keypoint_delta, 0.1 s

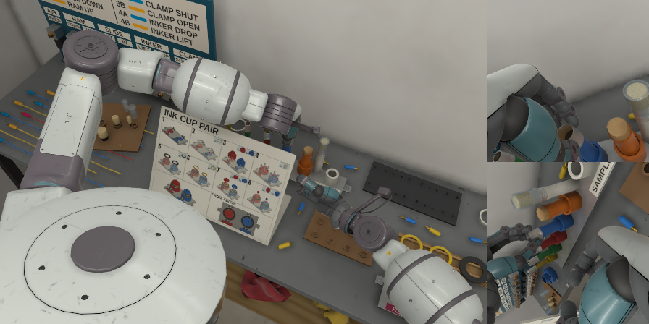R 147 869 610, -82 -26 51, 5 86 50, 11, tips 24 36 133, 26 80 136, 9 55 93. L 142 917 793, 3 100 2, -23 3 -97, 16, tips 21 -41 153, 35 -78 155, 8 -78 154. Base. Camera 1059, 0 80 61, 100 -1 0

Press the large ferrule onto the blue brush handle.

R500500500500504503499497498t500501500i500500500m500500500 L499505500504499514497500485t504470488i497517494m500515494 B500500500
